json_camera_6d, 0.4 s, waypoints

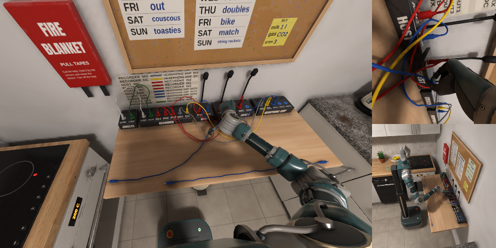R 245 -65 751, 60 9 80, -36 -85 38, 0, tips 11 39 124, 16 57 125, 7 44 70, -10 41 62, -21 40 56. Base. Head -7 52. Camera 1527, 0 -62 -78
{"arm": {"position": [0.245, -0.065, 0.751], "rotation": [-0.713, 0.514, 0.476, -0.364, -0.852, 0.376], "gripper": 0.000, "thumb": [0.011, 0.039, 0.124], "index": [0.016, 0.057, 0.125], "middle": [0.007, 0.044, 0.070], "ring": [-0.010, 0.041, 0.062], "little": [-0.021, 0.040, 0.056]}, "base": [0.000, 0.000, 0.000], "head": [-0.121, 0.900]}

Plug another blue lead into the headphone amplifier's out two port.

{"arm": {"position": [0.248, -0.064, 0.744], "rotation": [-0.715, 0.517, 0.471, -0.365, -0.850, 0.380], "gripper": 0.000, "thumb": [0.015, 0.047, 0.121], "index": [0.017, 0.047, 0.122], "middle": [0.007, 0.044, 0.066], "ring": [-0.010, 0.041, 0.059], "little": [-0.021, 0.040, 0.053]}, "base": [0.000, 0.000, 0.000], "head": [-0.120, 0.900]}
